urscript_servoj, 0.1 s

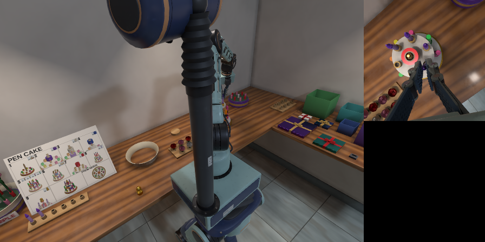R joints 38 37 -22 85 28 48 -46, 441 -484 238, 27 -14 -95, -43 -90 2, 10. Torso joints 376. Base. Camera -355 355 773, 72 -44 -53, -57 -81 -11
servoj([0.6673, 0.6385, -0.3805, 1.4763, 0.4931, 0.8331, -0.8001])
rq_move(237)
set_torso([0.376])
set_base([0.000, 0.000, 0.0000])

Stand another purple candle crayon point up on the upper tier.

servoj([0.6726, 0.6532, -0.3711, 1.4875, 0.5012, 0.8075, -0.8100])
rq_move(255)
